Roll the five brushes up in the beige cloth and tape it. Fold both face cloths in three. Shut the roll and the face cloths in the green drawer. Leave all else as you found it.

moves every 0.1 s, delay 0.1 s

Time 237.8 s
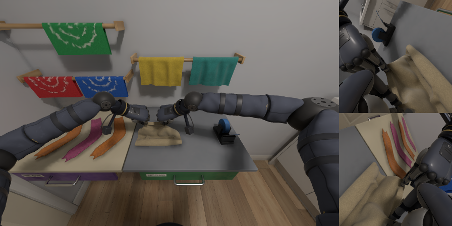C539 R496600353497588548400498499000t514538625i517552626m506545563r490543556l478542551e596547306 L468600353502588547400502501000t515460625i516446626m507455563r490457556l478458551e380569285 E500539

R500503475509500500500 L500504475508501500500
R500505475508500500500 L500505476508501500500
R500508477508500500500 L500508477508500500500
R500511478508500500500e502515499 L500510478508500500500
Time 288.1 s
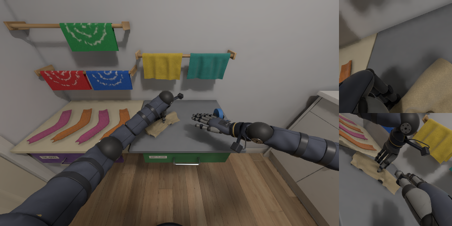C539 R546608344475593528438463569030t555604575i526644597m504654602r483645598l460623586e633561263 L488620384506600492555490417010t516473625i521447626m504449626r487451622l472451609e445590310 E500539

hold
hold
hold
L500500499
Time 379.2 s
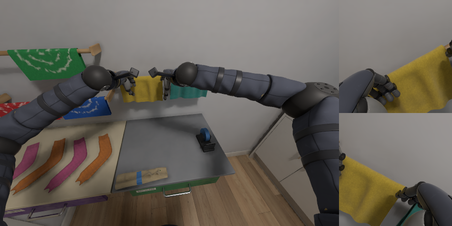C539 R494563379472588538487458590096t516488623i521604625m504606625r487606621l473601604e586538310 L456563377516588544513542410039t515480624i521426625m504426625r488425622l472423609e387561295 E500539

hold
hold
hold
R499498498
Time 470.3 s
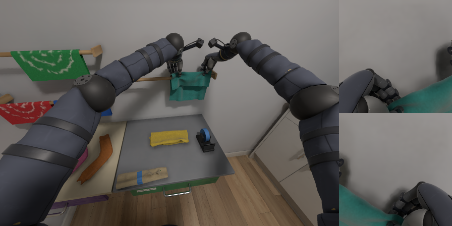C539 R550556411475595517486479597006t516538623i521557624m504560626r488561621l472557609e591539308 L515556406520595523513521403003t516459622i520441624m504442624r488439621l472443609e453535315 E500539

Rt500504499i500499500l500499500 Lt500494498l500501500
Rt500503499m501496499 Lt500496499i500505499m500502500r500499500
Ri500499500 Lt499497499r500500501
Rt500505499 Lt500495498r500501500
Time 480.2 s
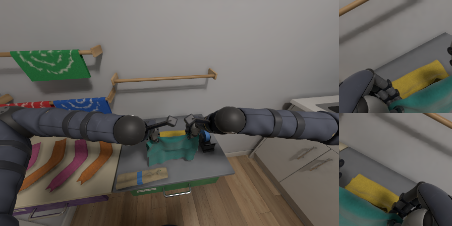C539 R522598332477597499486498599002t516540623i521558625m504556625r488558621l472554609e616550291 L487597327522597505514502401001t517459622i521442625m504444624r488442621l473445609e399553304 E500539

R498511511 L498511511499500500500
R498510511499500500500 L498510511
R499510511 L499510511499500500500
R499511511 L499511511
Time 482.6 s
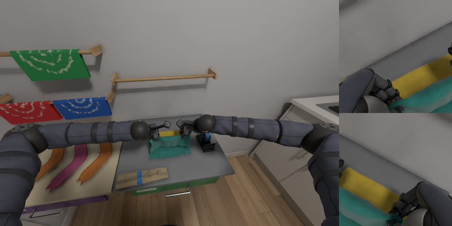C539 R519624354477597497486500599002t516540623i521558625m504556625r488558621l472554609e607563299 L484624349522597503514500401001t517459622i521442625m504444624r488442621l473445609e399566303 E500539

hold
hold
hold
hold
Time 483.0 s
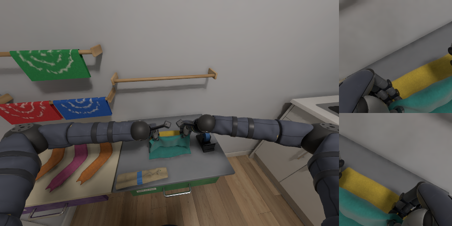C539 R519624354477597497486500599002t516540623i521558625m504556625r488558621l472554609e607563299 L484624349522597503514500401001t517459622i521442625m504444624r488442621l473445609e399566303 E500539

hold
R500500500502500500500 L500500500502501500500
R500500500504500500500 L500500499504501501500
R500501499507500501500 L500501498507500501500e500500500
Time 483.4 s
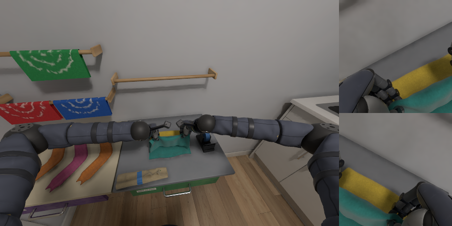C539 R519624354477597499486498599002t516540623i521558625m504556625r488558621l472554609e607564299 L484624349522597505513502401001t517459622i521442625m504444624r488442621l473445609e398567303 E500539

R500501498510500502500 L500501498510500501500
R501502498512500502500 L500501498512500502500
R501502498513500502500e505511493 L501502498512500502500
R500502497513500502500 L501503498513500502500
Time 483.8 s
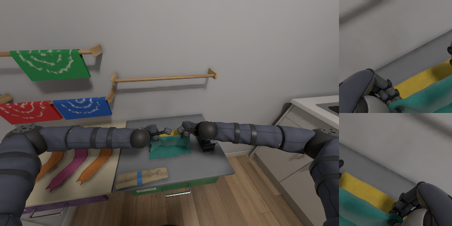C539 R519624354475596514486483598002t516540623i521558625m504556625r488558621l472554609e610568296 L484624349520596520513517402001t517458622i521442625m504444624r488442621l473445609e399569302 E500539

R499502497513500502500m500494497 L500503498513500502500
R500503498512500502500 L500503497512500502500
R501504498512500502500 L501503497512500501500
R501505497513500502500 L501504497513500501500i499512496e505511500
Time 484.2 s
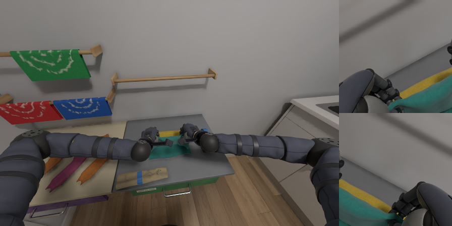C539 R519625354473591531487464593002t516541623i521558625m504556625r488558621l472554609e612575292 L484625349517591537512536407000t517458622i521441625m504444624r488442621l473445609e400574302 E500539

R500505497513500502500 L501504497513500502500e506510501
R500504497512500502500 L501505497512500502500e506511500
R500504497511500502500 L500505497511499501500m500505498e505512499
R500503498509500501500 L500503498509500501500
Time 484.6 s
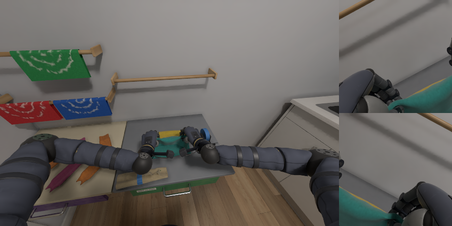C539 R519627353470583547488448584001t516541623i520559625m504556625r488558621l472554609e612583288 L484627348516583554511553416000t517458622i521441625m504444624r488442621l473445609e402579302 E500539

R500502499506500501500 L500502499506500501500l500501500
hold
hold
hold
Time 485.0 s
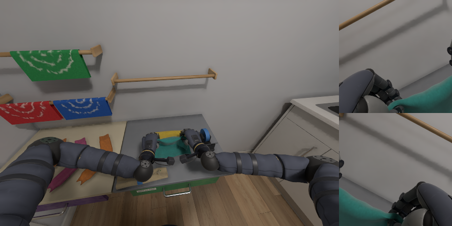C539 R519628353469579553489442580001t516541622i520559625m504556625r488558621l472554609e612585287 L484628348515579560511559420000t517458622i521441625m503444625r488442621l473446609e403581302 E500539

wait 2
R500500500500499499500 L500500500500501501500
R500499501500498497500 L500499501500503502500
R501499501500496495500 L499499501499505504500
R501499502500493494500 L498499502498506506500
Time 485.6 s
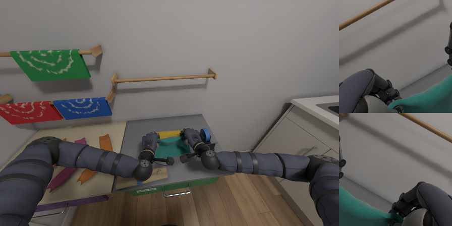C539 R519627353471580552484442580001t516541622i520559625m504556625r488558621l472554609e613584287 L484627348514580559506558419000t517458622i521441625m503444625r488442621l473446609e402579301 E500539

R500498502500492493500 L499498502497508507500
R500498502500492493500e503484505 L500498502497509507500
R500498502500492493500m501495498 L499498502498508507500
R501498503500493493500 L499498502498507506500t500485494e495485501
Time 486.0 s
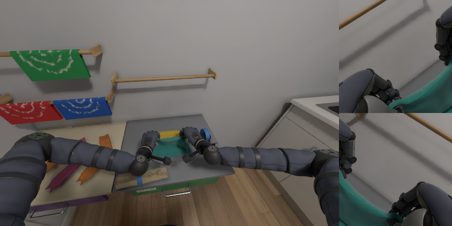C539 R519627354473583549468445577001t516541623i520559625m504556625r488558621l472554609e614577289 L484627349512583554490555417000t517458622i521441625m503445624r488442621l473446609e399573301 E500539

R501499502499494495500 L499498501498505505500
R500499501499496497500 L499499501499504503500
L500500500
hold
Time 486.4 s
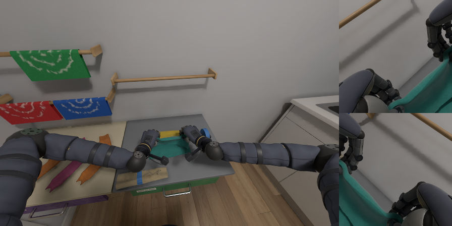C539 R519626355475585547461447575001t517541623i520559625m504556625r488558621l472554609e614574289 L483626350511585552482553417000t517458622i521441625m503445624r488442621l473446609e397570301 E500539

hold
hold
hold
hold
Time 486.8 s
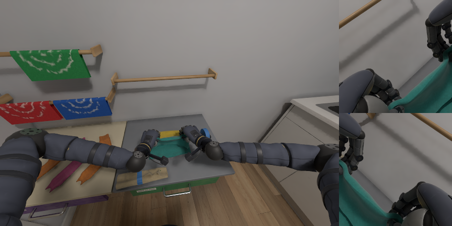C539 R519626355475585546461447575001t517541623i520559625m504556625r488558621l472554609e614574289 L483626350512585552482553417000t517458622i521441625m503445624r488442621l473446609e398570301 E500539

hold
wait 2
R500500501 L500499502
R500499504500500499500 L499499504499500501500
R499498507 L499499507
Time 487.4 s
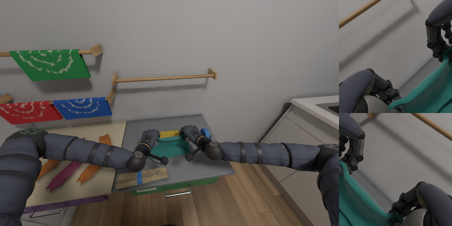C539 R519626355475585546461447575001t517541623i520559625m504556625r488558621l472554609e614574290 L483626350511585552482553417000t517458622i521441625m503445624r488442621l473446609e398569302 E500539

R499498509499500499500 L499499509499500500500
R498499511498500499500 L498499511498500500500
R498499511 L498499511
R498500511 L498500511499500500500
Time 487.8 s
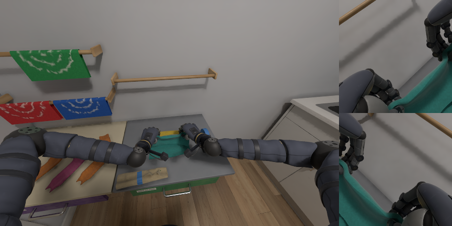C539 R518626359476586545460449576001t517541623i520559625m504556625r488558621l472554609e612573292 L483626354511586550482551416000t517458622i521441625m503445624r488442621l473446609e397568302 E500539

R499501511499500500500 L498501511e502495502
R499503511 L498502511
R499503509 L499503509
R499502506 L499503506
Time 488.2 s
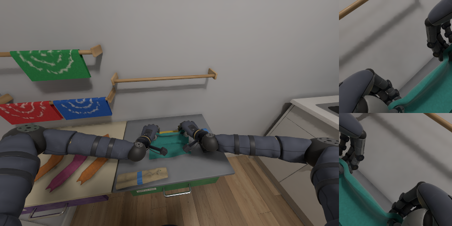C539 R518627364476587544460450577001t517541623i520559625m504556625r488558621l472554609e610573294 L482627359511586549482550415000t517458622i521441625m503445624r488442621l473446609e398567302 E500539

R499501504 L499501504
R499501502
hold
hold
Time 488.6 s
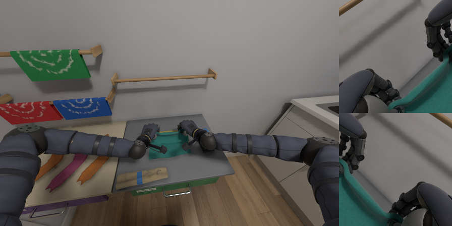C539 R518628366476587544460450577001t517541623i520559625m504556625r488558621l472554609e609573295 L482627360511586549482550415000t517458622i521441625m503445624r488442621l473446609e398567302 E500539

R500501498501500500500 L500502498
R501502496 L501503497501500500500
R502504494502500501500 L501504494502500500500
R502505492502500501500 L501505492503500500500
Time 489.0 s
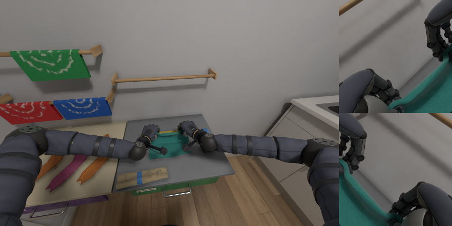C539 R518629364476586545460449576001t517541623i520559625m504556625r488558621l472554609e610575293 L482628359511586550482551416000t517458622i521441625m503445624r488442621l473446609e398569302 E500539

R502506491503500501500 L501506491503500499500
R501505491503500502500e504509493 L501506490503500499500
R501505490503500502500e504508493 L501505490503500500500
R501505489503500502500 L501505489503500500500
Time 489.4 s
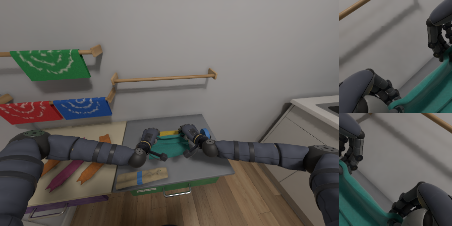C539 R518631360474583549461445574001t517541623i520559625m504556625r488558621l472554609e612579290 L483631355512583554482555419000t517458622i521441625m503445624r488442621l473446609e398573301 E500539

R502505489503500502500 L502504489504500499500
R502504490503500501500 L502504489504500499500
R502504490503500501500 L502504490503500499500e502506500
R501504490503500502500 L501504490503500499500e503505500
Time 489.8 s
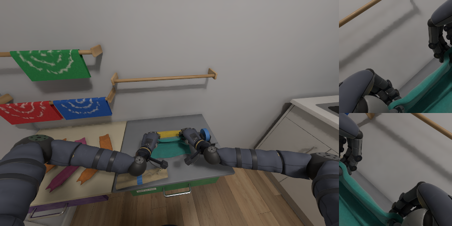C539 R519632356472580553463440571001t517541623i520559625m504556625r488558621l472554609e614583287 L483632351513580558483560421000t517458622i521441625m503445624r488442621l473446609e399576301 E500539

R501505490 L501504490503499499500
R502505490502501501500 L502505490502499500500
R502506490503502501500 L502506490502498500500
R501505491503502501500 L501505491502498500500
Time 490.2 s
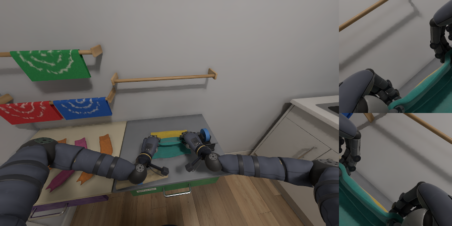C539 R520635352472578556465437569001t517541622i520559625m504556625r488558621l472554609e615587283 L484635347512578562485563424000t517458622i521441625m503445624r488442621l473446609e400580300 E500539

R501504493 L501505493502498500500i499513496
R500503495501501501500 L500503496
L500502498
R499500500500500500500 Lm501505498l500501500
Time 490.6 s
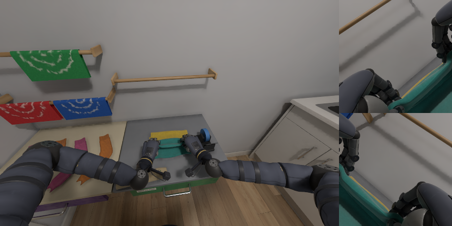C539 R520636349472576558467435569001t517541622i520559625m504556625r488558621l472554609e615589281 L484636345511577563486564424000t517458623i520442626m503445624r488442621l473446609e401583300 E500539

Lt500484493i500513495
R500500500
hold
R501501498 L500500499
R501502497 L501501497500500499500
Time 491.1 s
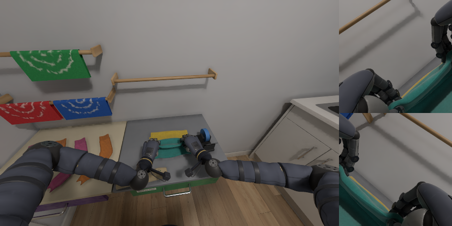C539 R520636349472577558467436569001t517541622i520559625m504556625r488558621l472554609e615589281 L484636344511577563486564424000t518458623i521442626m504445625r488442621l473447609e401583300 E500539

R501503495500501501500 L501504495501499499500
R500504493 L501505493501499499500
R501505493500501501500e500503498 L501505492501499499500
R501506493501502502500e500504498 L501505492500499499500
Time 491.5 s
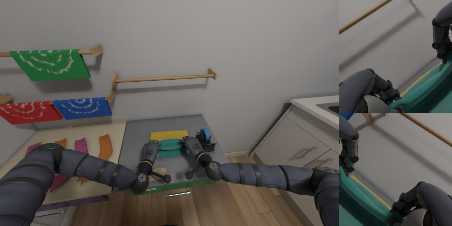C539 R520638347471576558468435569001t517541622i520559625m504556625r488558621l472554609e615590280 L485638342512576564488565425000t518458623i521442626m504445625r488442621l473447609e402586299 E500539

R501506493 L501506493500498499500e504506500
R501506492500501501500 L501506493501498498500e505506500
R501506493500501501500 L501506493
R501506493500501501500 L501506493501499499500
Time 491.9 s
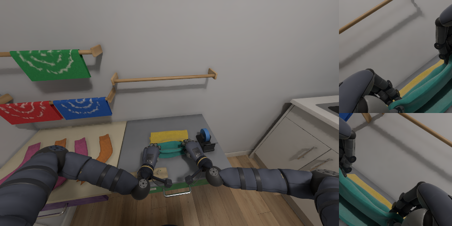C539 R521641344471575559471434570001t517541622i521559625m504556625r488558621l472554609e615592279 L485641339512575565491566425000t518458623i521442626m504445625r488442621l473447609e404589298 E500539

R501506494500501501500 L501506494
R501506494500501501500 L501506494500499499500
R501505494501501501500 L500506494500499499500
R501505494500501501500 L500505494501499499500
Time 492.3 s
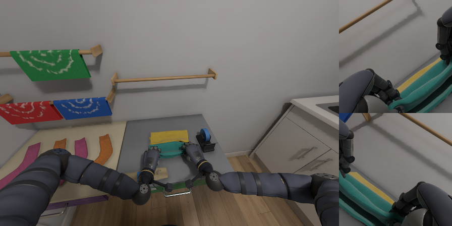C539 R521643341471575560473433570001t516541622i521559625m504556625r488558621l472554609e615594277 L485643336512575565494566425000t518458623i521442626m504445625r488442621l473447609e405592297 E500539

R500505495500501501500 L500504495
R500503497 L501503497500499500500
hold
hold
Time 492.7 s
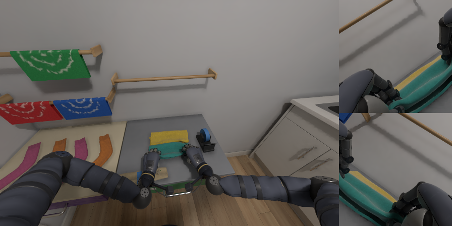C539 R521644340471574560475433570001t516541622i521559625m504556625r488558621l472554609e615595276 L486644335511574566495567426000t518458623i521442626m504445625r488442621l473447609e406593297 E500539

hold
Rt501514495i500490497m500496498l500501501 Lt500486494i499511496m500504498l500499500
Rt500503498i500497498m500502499r500504501l499507501 Lt499496498i499505498m500499499r500497501l499494500
Rt499489501i500506500m500509500r500509501l500513501 Lt498508501i500496499m500492500r500493501l498489500
Rt498484502i500509500m500512500r500510501l500511500 Lt498513502i500493500m500490501r500492501l501491500
Rt498483502i500510500m500510500l501507499 Lt498514502i500492500m500490501l500492500
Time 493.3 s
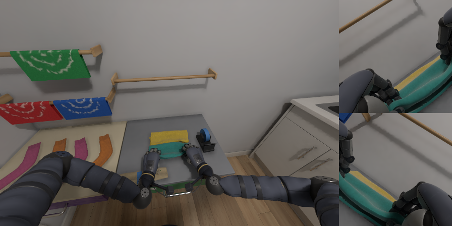C539 R521644340471574560474433570017t516533623i521564625m504564625r488566622l472566610e615595276 L486644335512574566495567426012t516465624i521438625m504438625r488436622l472438609e406593297 E500539

Rt499491501i500505500l500506499 Lt499508501i500495500m500496500l501494500
Rt500497500m500501500 Li500499500m500499500
Rr500501500 Ll500498500
L500500499t500503500
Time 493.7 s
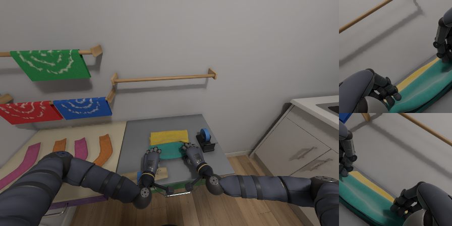C539 R521644340471574560474433570028t515526624i521569625m504569625r488569622l472571609e615595276 L486644335512574566495567426022t515471624i521434625m504434625r488434622l473432609e406593297 E500539

R500499499 L500499499
R500498498t500497501 L500498499
R500497498 L500497498t499503501
R501496497499500500500t501500500 L500496496
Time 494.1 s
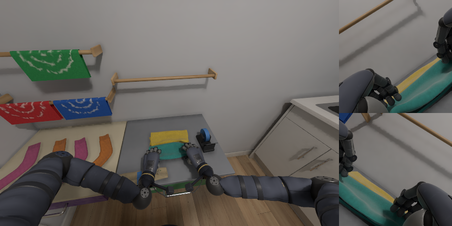C539 R521644339471574560474433570031t515523625i521569625m504569625r488570622l472572609e615595276 L486643334512574566495567426024t515473624i521434625m504434625r488434622l473432609e405593297 E500539

R501495494t500501500 L500495495499500500500t500500501
R501494493499500500500 L501494493498500500500t500498500
R501494492498500499500 L501493492498500500500e500497502
R501491493 L501492493e500496503
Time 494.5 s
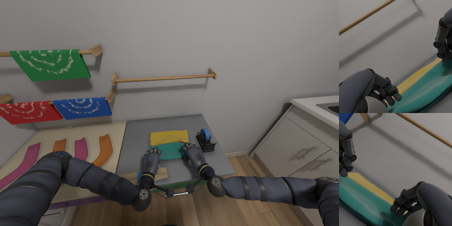C539 R522641336471576559474435571030t515524625i521569625m504569625r488570622l472572609e617594275 L486641331512576564495565424024t515473625i521434625m504434625r488434622l473432609e405593297 E500539

R501489494498501499500 L501489495498499500500e500496503
R502485496498502499500 L499485496e497494502
R502481498498502499500 L498481497498498500500e497493502
R502480499499502500500 L496477500498498500500e496490502
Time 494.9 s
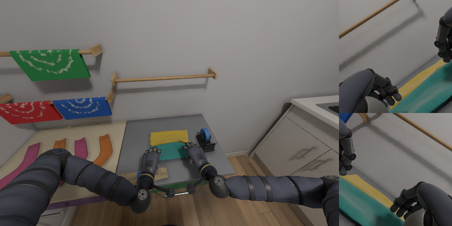C539 R523635334474578557475437574030t515524625i521569625m504569625r488570622l472572609e619591275 L486635329510578562496563422024t515473625i521434625m504434625r488434622l473432609e404590298 E500539

R501483501499503500500 L494473504498498500500e493485503
R501487502500504500500 L490470509499498500500e489482501
R500490503501504500500 L487468512500497499500e485479500
R499492504502505500500 L484467514500497499500e483477498
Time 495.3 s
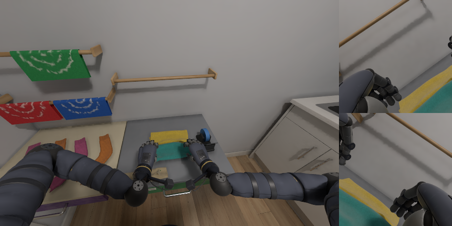C539 R523629335476578558479437575030t515524625i521569625m504569625r488570622l472572609e618589276 L482622332509579561499562421024t515473625i521434625m504434625r488434622l473432609e399583299 E500539

R499492505502505501500 L484466515e482475496
R500493505502505501500 L484466516500498500500e482475495
R500493504502505500500 L484465516500497499500e483476494
R500494504502505500500 L484466515e483475492
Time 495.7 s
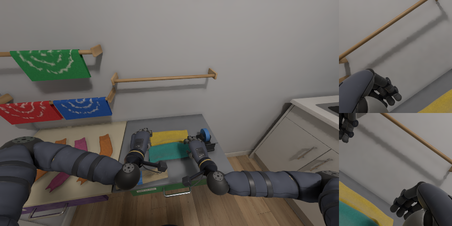C539 R523626337480576562485435574030t515524625i521569625m504569625r488570622l472572609e616591278 L475607339507579561502561421023t515473625i521434625m504434625r488434622l473432609e392572297 E500539

R500493504502504500500 L484467515500498499500e484477491
R500494504501504500500 L486472513e487481491
R499496503501503500500 L491480509500499500500e492487494
R499498502 L495487505501499500500e495492497
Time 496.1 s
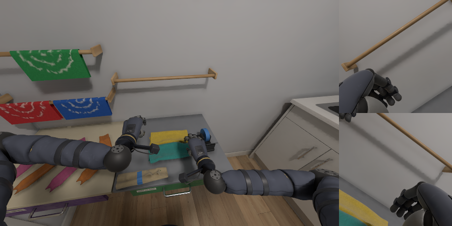C539 R523623339484574565489433574030t515524625i521569625m504569625r488570622l472572609e614592280 L469596345507579561504561421023t515473625i521434625m504434625r488434622l473432609e386564293 E500539

hold
L499499500
hold
hold
hold
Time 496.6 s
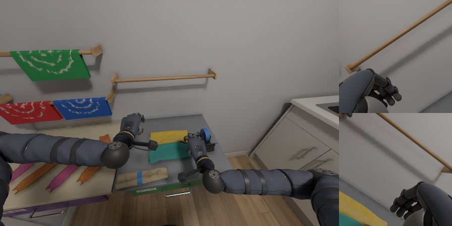C539 R523623339484574565489433574030t515524625i521569625m504569625r488570622l472572609e614592280 L468594345506578562505562422023t515473625i521434625m504434625r488434622l473432609e386563293 E500539

hold
B494500500
B483500500
B470500497
R500497495 B458501492
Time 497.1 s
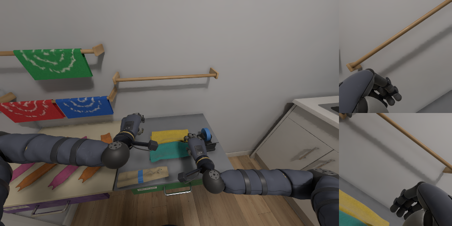C539 R523624339484575565489434574030t515524625i521569625m504569625r488570622l472572609e614592276 L468595345506579562505561421023t515473625i521434625m504434625r488434622l473432609e385563289 E500539

B449501490
L502498498500500500500 B442502492
B438502494
B437502496
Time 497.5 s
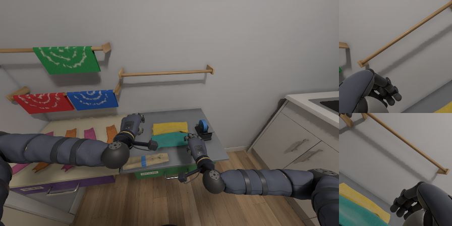C539 R523623339484574565489433574030t515524625i521569625m504569625r488570622l472572609e614592276 L468594345506578562505561421023t515473625i521434625m504434625r488434622l473432609e385563289 E500539

B439502498
B444502498
B452502500
B462502501
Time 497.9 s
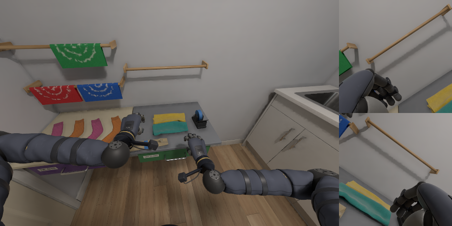C539 R523623339484574565489433574030t515524625i521569625m504569625r488570622l472572609e614592278 L468594346506578562505562422023t515473625i521434625m504434625r488434622l473432609e386563292 E500539

B474501502
B487501503
hold
hold
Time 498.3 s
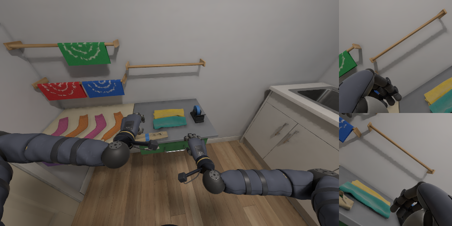C539 R523623339484574565489433573030t515524625i521569625m504569625r488570622l472572609e614592281 L468594346506578562505562422023t515473625i521434625m504434625r488434622l473432609e386563294 E500539

hold
hold
hold
hold
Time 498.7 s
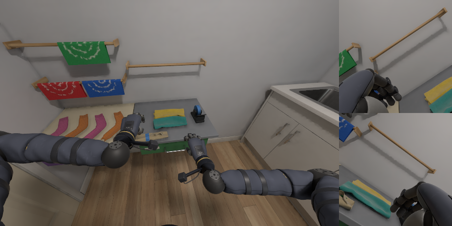C539 R523623339484574565489433574030t515524625i521569625m504569625r488570622l472572609e614592280 L468594345506578562505562421023t515473625i521434625m504434625r488434622l473432609e386563293 E500539

R500500501
hold
hold
B500500500
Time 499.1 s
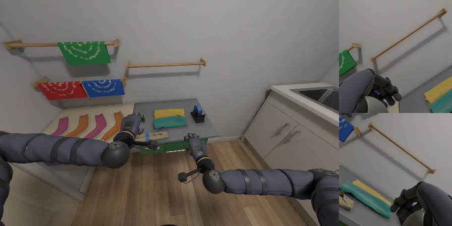C539 R523623339484574565489433574030t515524625i521569625m504569625r488570622l472572609e614592280 L468594345506578562505562421023t515473625i521434625m504434625r488434622l473432609e386563293 E500539

R500502500 L500502500
R500507500e500507500 L500507500e500507500
R500514500e500515500 L500514500e500515500
R500520500e500520500 L500520500e500520500
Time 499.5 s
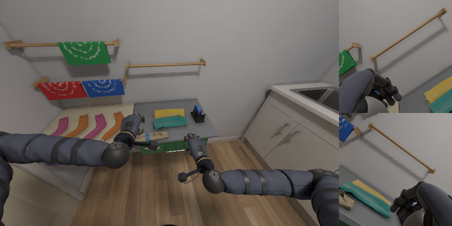C539 R523624339484574565489433574030t515524625i521569625m504569625r488570622l472572609e614594280 L468595345506578562505562421023t515473625i521434625m504434625r488434622l473432609e386564293 E500539

R500524500e500522499 L500524500e500523500
R500526500e499523499 L500526500e500524500
R500523499e500522499 L500523500e500522500
R500521499e500521500 L500520500e500520500
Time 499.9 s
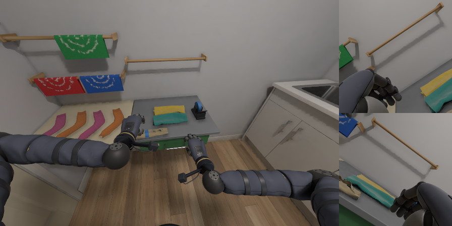C539 R523625339484574565489433574030t515524625i521569625m504569625r488570622l472572609e614594280 L468596345506578562505561421023t515473625i521434625m504434625r488434622l473432609e386565293 E500539

R500520500e500521500 L500519500e500520500
R500520500e500521500 L500520500e500521500
R500520500e500520500 L500520500e500521500
R500520500e500520500 L500520500e500520500
